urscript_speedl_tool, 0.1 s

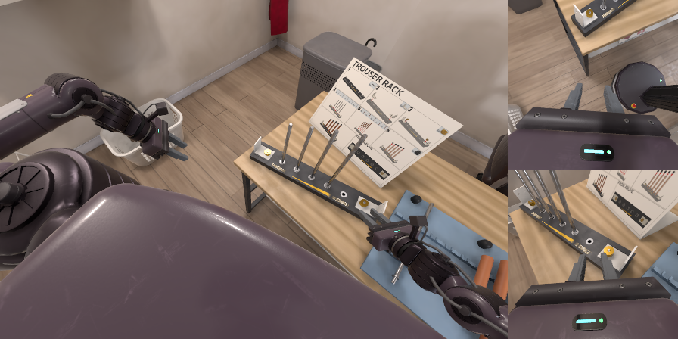R 358 600 183, -13 59 79, 99 0 17, 28. L -227 507 359, 49 87 12, 24 -1 -97, 41. Base. Head 31 60. Camera 698, 0 87 50, 100 0 0

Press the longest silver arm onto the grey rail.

speedl(in_tool([-0.057, 0.098, -0.060, -0.12, -0.67, 0.05]), a=5) # right
rq_move(190) # right
speedl(in_tool([0.000, 0.000, 0.000, 0.00, 0.00, 0.00]), a=5) # left
rq_move(160) # left
set_base([0.000, 0.000, 0.00])
set_head([0.00, 0.00])
